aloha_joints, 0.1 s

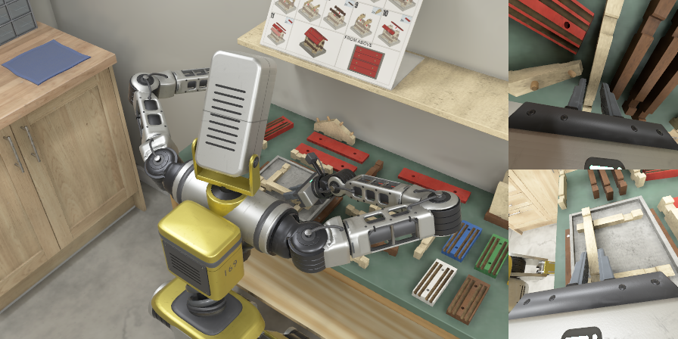R joints 101 44 -114 130 -83 21 -14, 316 19 53, 0 79 -62, 100 0 0, 18. L joints 113 57 -122 88 -77 79 -62, 478 359 32, 0 0 -100, -100 -5 0, 28. Torso joints 330. Base. Camera -650 -665 1198, 57 48 -66, 62 -79 -4
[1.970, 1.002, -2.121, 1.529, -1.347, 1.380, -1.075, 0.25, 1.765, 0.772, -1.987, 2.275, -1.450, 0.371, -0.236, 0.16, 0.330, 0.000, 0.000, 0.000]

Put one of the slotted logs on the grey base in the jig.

[1.951, 1.002, -2.125, 1.530, -1.355, 1.358, -1.073, 0.25, 1.751, 0.766, -1.999, 2.269, -1.476, 0.359, -0.228, 0.00, 0.330, 0.000, 0.000, 0.000]
